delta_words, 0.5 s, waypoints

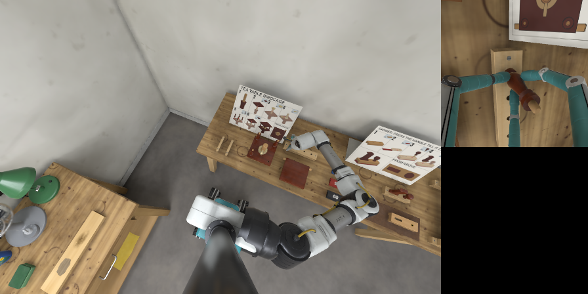R 486 1120 450, 17 93 31, 77 -33 54, 20, tips 0 -14 199, 14 9 199, -16 9 199. Base. Camera 1984, -1 93 36, 100 1 0

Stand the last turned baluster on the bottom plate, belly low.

R left 11 up 53 near 6 ccw 2 close 15t500514496i483489494m517491494 B500500500
